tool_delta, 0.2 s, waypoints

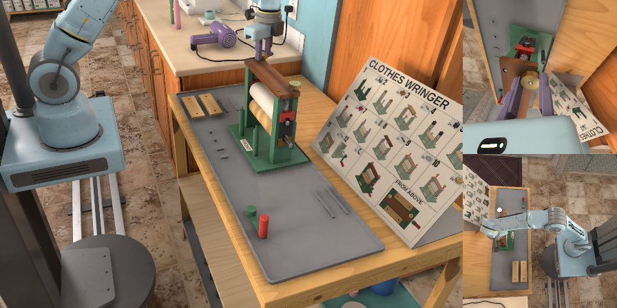R 102 394 1045, -1 100 0, 72 0 70, 27. Base. Camera 644, 0 58 81, 100 -1 0

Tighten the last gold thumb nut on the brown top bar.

R493498500499500557490
